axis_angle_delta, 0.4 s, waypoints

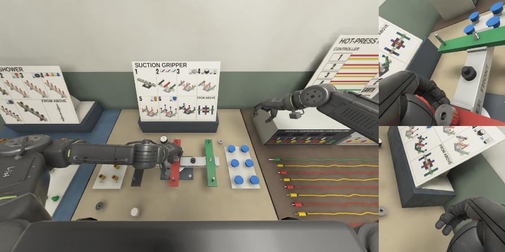R 508 -328 222, 0 0 -100, 77 64 0, 40, tips 13 13 105, 20 65 106, 5 65 105, -9 34 55, -18 33 50. L 356 60 119, -1 0 -100, -78 62 1, 27, tips 12 -20 105, 20 -59 105, 5 -59 105, -8 -34 55, -18 -33 49. Base. Head 0 52. Camera 128 -1 649, 61 0 -79, 0 -100 0

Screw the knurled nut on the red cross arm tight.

right position: 0.0 0.0 0.0; thumb: 0.0 0.0 0.0; index: 0.0 0.0 0.0; middle: 0.0 0.0 0.0; ring: 0.0 0.0 0.0; little: 0.0 0.0 0.0
left position: 0.0 0.1 0.0; rotation: 0.00 -0.02 -1.00 30.1; gripper: 0.8; thumb: 0.2 -1.6 -0.5; index: -0.1 0.6 -0.2; middle: 0.0 0.6 -0.2; ring: 0.0 0.0 -0.4; little: 0.1 -0.1 -0.2
base: 0.0 0.0 0.0
head: 0.1 -0.1
